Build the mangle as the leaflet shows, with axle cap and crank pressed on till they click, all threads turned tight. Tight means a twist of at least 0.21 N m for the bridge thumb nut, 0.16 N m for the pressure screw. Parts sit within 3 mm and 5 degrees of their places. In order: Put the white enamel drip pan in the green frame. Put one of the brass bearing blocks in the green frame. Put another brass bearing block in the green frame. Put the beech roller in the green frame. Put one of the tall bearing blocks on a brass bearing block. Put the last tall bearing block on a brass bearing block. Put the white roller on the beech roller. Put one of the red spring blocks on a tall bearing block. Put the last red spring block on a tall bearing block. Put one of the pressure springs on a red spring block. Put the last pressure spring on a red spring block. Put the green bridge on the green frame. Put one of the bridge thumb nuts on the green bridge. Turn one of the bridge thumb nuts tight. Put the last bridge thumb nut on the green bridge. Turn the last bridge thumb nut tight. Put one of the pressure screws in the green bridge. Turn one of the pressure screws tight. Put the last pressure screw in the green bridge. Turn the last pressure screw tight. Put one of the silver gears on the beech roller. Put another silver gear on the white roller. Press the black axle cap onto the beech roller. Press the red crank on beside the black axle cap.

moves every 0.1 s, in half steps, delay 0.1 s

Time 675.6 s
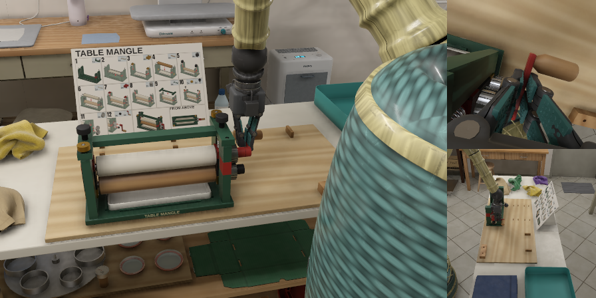C529 R517642514499600499597501522009e521481452

hold
R500494498
R500476498
R504456500500500500505
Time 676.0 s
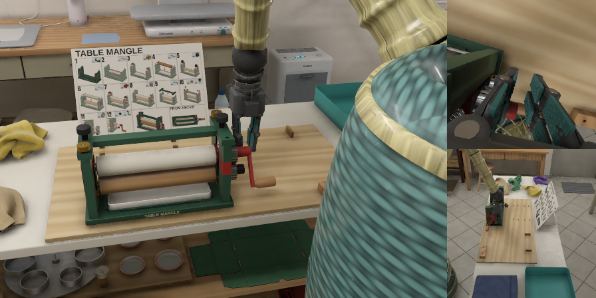C529 R517642514499600499597501522022e521481452

R512442501e507474457
R523434503500500500515
R540428511
R556424515500500500515
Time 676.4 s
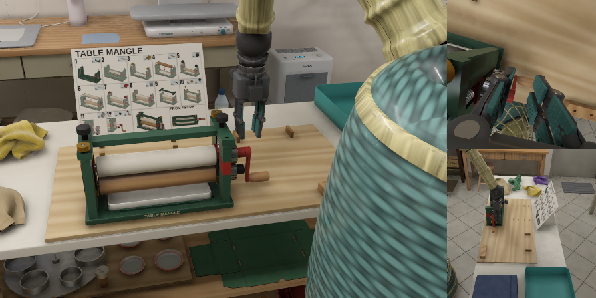C529 R519630514499600499597501522039e524475444

R564426514
R560432513500500498507
R546448511
R529466507
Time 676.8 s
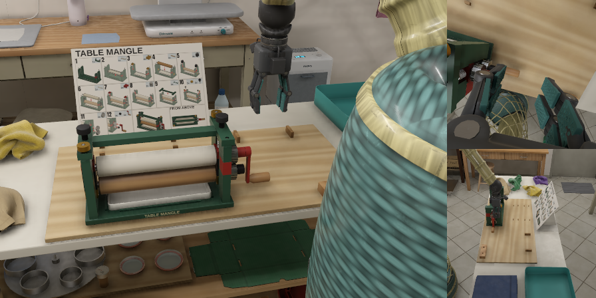C529 R532614518499600500597501522061e534467437

R515484504
R504496502500500500500
hold
hold
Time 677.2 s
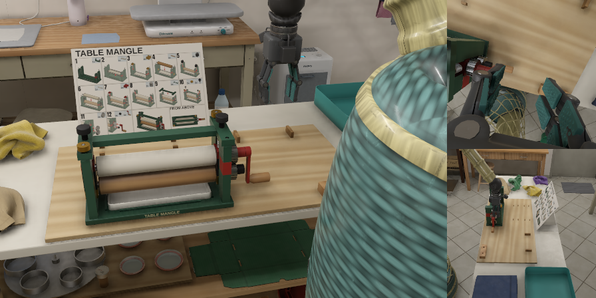C529 R536609519499600500597501522060e536465436

hold
hold
hold
hold
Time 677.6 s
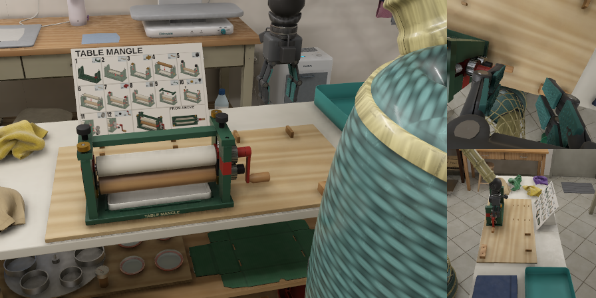C529 R536609519499600500597501522060e536465436

hold
hold
hold
hold
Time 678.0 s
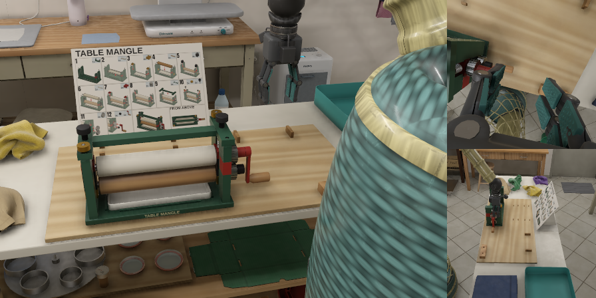C529 R536609519499600500597501522060e536465436

hold
hold
